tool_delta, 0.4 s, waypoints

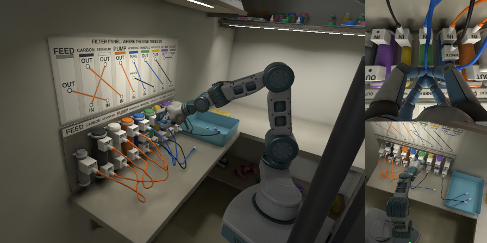R -76 414 949, -72 55 42, -69 -60 -41, 5, tips 0 -15 155, 15 0 156, 0 8 152, -8 0 152. Base. Camera 1472, 3 40 92, 100 -8 0

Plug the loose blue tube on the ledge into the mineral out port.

R501499497500500500495t500525484i463500471m500471477r528500477 B500500500
